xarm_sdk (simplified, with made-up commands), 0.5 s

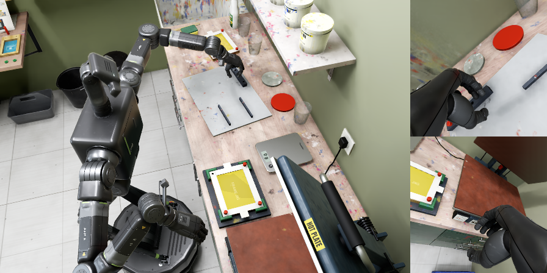R 340 -341 203, 0 0 -100, 100 0 0, 38, tips 15 20 124, 21 74 125, 4 74 126, -12 74 122, -28 76 109. L 439 558 102, -1 0 -100, -95 -30 1, 24, tips 15 -28 124, 24 -66 126, 7 -67 125, -10 -40 66, -21 -39 59. Base. Camera 494 -835 1383, -10 61 -79, 99 10 -5
right.set_servo_cartesian([339.9, -341.3, 202.7, 179.9, 0.1, 90.1])
right.set_gripper_position(340)
right.move_thumb(14.9, 20.1, 124.4)
right.move_index(20.9, 73.6, 125.5)
right.move_middle(4.1, 73.5, 125.5)
right.move_ring(-12.4, 74.5, 121.8)
right.move_little(-28.0, 75.9, 109.3)
left.set_servo_cartesian([439.2, 557.6, 102.1, 179.7, 0.1, -72.5])
left.set_gripper_position(214)
left.move_thumb(14.7, -27.6, 124.0)
left.move_index(23.7, -66.4, 125.7)
left.move_middle(6.8, -67.1, 125.4)
left.move_ring(-10.2, -40.3, 65.8)
left.move_little(-21.2, -39.2, 59.3)
base.move(0.0, 0.0, 0.0)

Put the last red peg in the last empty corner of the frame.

right.set_servo_cartesian([339.9, -341.0, 202.8, 179.9, 0.1, 90.1])
right.move_thumb(14.8, 20.2, 124.4)
right.move_index(20.9, 73.2, 125.4)
right.move_middle(4.2, 73.2, 125.5)
right.move_ring(-12.4, 74.8, 121.8)
right.move_little(-27.9, 76.1, 109.3)
left.set_servo_cartesian([421.5, 683.1, 85.9, 180.1, 0.2, -63.9])
left.set_gripper_position(215)
left.move_thumb(14.7, -27.7, 124.0)
left.move_index(23.6, -66.4, 125.7)
left.move_middle(6.8, -66.9, 125.3)
left.move_little(-20.8, -39.2, 59.0)
